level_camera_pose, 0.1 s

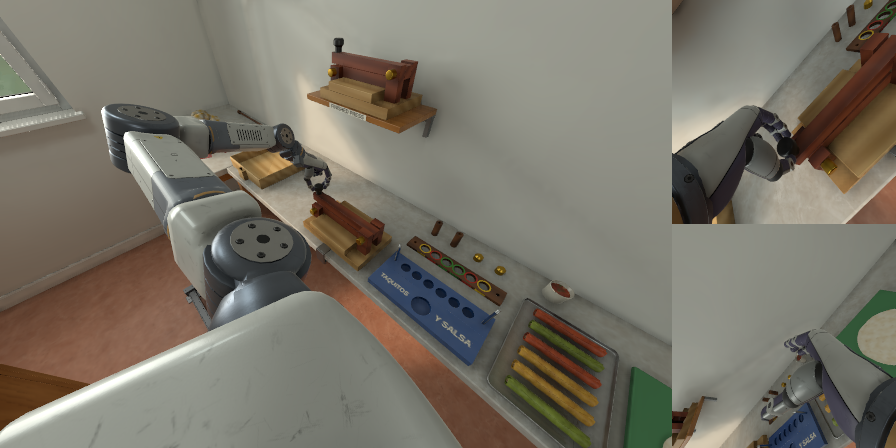R 493 266 -12, -21 9 97, 95 27 18, 96, tips 15 -12 123, 21 106 124, 4 106 125, -13 107 122, -28 104 102. L -64 487 656, 1 100 0, -88 1 -47, 27, tips 15 -28 123, 23 -69 125, 6 -70 124, -10 -40 65, -22 -40 59. Base. Head 63 46. Camera 634, 0 72 69, 100 0 0
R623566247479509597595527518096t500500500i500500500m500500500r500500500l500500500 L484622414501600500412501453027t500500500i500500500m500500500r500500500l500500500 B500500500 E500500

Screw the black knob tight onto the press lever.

L484622414501600500412501453009t502477493i499513497m499511497r500500497l501500497 E499500
